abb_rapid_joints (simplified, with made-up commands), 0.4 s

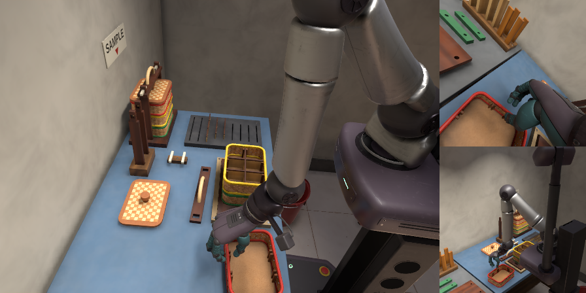R joints -26 51 3 130 16 -35 -4, 382 172 84, -7 -2 -100, 96 27 -7, 19, tips 15 30 124, 23 64 125, 6 64 125, -10 40 66, -21 39 59. Torso joints 814. Base. Camera 398 548 717, 6 -77 -63, -99 -13 6
MoveAbsJ [-26.4,51.1,3.1,130.3,16.1,-35.0,-4.0], v10, fine, tool0;
g_MoveTo 19.4;
Set_thumb [14.8,29.6,124.3];
Set_index [23.4,63.9,125.1];
Set_middle [6.5,63.9,124.9];
Set_ring [-9.5,40.3,65.7];
Set_little [-21.3,39.3,59.5];
Set_torso [814.2];
Set_base [0.0,0.0,0.0];

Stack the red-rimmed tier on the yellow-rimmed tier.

MoveAbsJ [-25.3,57.7,3.7,127.7,14.2,-39.1,-2.8], v80, fine, tool0;
Set_thumb [14.9,29.4,124.3];
Set_index [23.4,64.0,125.1];
Set_middle [6.5,64.0,124.9];
Set_ring [-9.5,40.3,65.8];
Set_little [-21.1,39.3,59.5];
